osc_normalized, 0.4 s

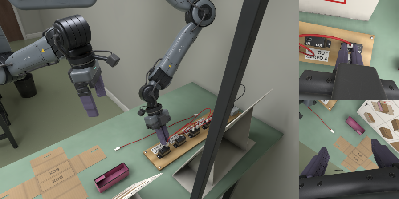R 375 78 338, 10 14 -99, 95 -32 5, 94. L 358 319 76, 51 20 -84, 36 -93 0, 11. Base. Camera 878 81 708, -76 25 -60, 29 96 2

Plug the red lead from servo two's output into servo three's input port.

[0.000, 0.000, 0.000, 0.000, 0.000, 0.000, -1.00, 0.001, 0.001, -0.043, 0.000, 0.000, 0.000, 1.00, 0.000, 0.000, 0.000]
